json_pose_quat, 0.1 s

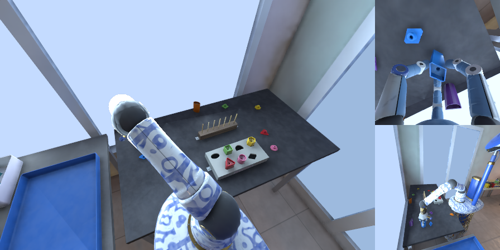R 612 127 73, 0 0 -100, 97 23 0, 37, tips 0 -25 147, 23 14 147, -23 13 146. Base. Camera 10 116 802, 59 -30 -75, -45 -89 0
{"arm": {"position": [0.612, 0.127, 0.073], "rotation": [0.000, -0.622, -0.783, -0.001], "gripper": 0.037, "thumb": [0.000, -0.025, 0.147], "index": [0.023, 0.014, 0.147], "middle": [-0.023, 0.013, 0.146]}, "base": [0.000, 0.000, 0.000]}

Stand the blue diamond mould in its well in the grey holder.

{"arm": {"gripper": 0.019, "thumb": [0.000, -0.017, 0.144], "index": [0.012, 0.007, 0.142], "middle": [-0.012, 0.007, 0.142]}}
